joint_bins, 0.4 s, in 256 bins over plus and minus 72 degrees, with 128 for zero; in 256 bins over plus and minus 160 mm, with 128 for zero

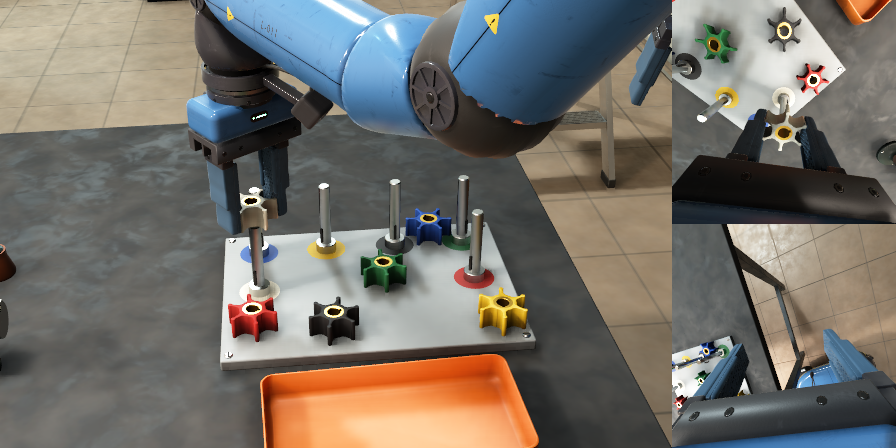R joints -20 18 92 0 -89 -144, 583 -37 171, 32 11 -94, -25 -95 -20, 94. L joints 23 30 63 0 -94 4, 572 424 111, 0 0 -100, -45 89 0, 44. Torso joints 781. Camera -226 497 571, 84 -16 -52, -21 -98 -3

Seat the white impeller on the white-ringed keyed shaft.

128 128 128 128 128 128 255 128 128 127 128 129 127 92 128
